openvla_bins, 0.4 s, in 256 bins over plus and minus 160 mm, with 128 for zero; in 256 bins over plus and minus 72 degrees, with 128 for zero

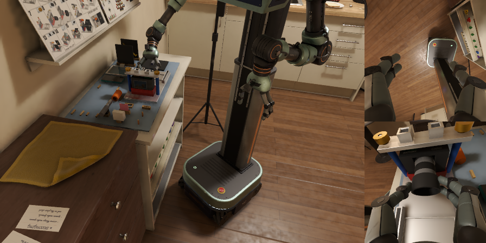R -188 -268 1413, -11 96 -25, -98 -7 18, 49, tips 0 -33 145, 12 32 146, -12 34 146. L 264 -52 968, -2 77 63, -65 -49 58, 100, tips 0 60 146, 12 -58 147, -12 -58 147. Base. Camera 789, 2 -77 -63

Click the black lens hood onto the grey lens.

128 134 126 129 128 128 70 128 128 128 128 128 128 128 128 128 128 128 128 128 128 128 203 128 128 128 128 128 128 128 128 128 128 128 128
